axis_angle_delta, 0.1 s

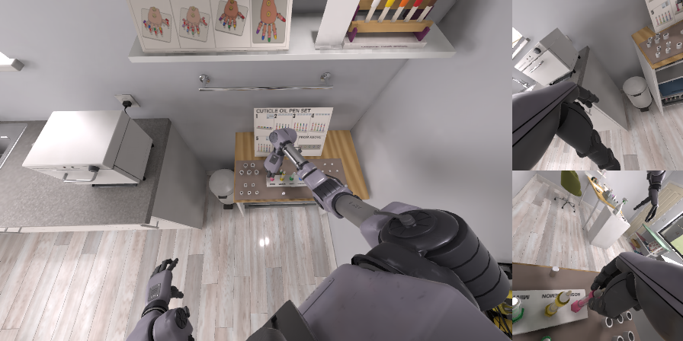R 420 -330 122, 0 0 -100, -32 95 0, 10, tips 15 34 124, 22 60 125, 5 59 125, -11 40 62, -27 38 56. L 300 260 230, 0 0 -100, -97 26 0, 96, tips 15 12 123, 26 -105 124, 5 -106 125, -16 -106 122, -40 -102 103. Base. Camera 206 -37 960, 31 -25 -92, -63 -78 0

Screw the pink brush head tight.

right position: 0.0 -0.1 0.0; rotation: 0.00 0.00 -1.00 17.6; gripper: 0.0; thumb: 0.2 1.5 -0.5; index: -0.1 -0.7 -0.2; middle: 0.0 -0.6 -0.2; ring: 0.0 0.0 -0.3; little: 0.0 0.0 -0.2
left position: 0.0 0.0 0.0; thumb: 0.0 0.0 0.0
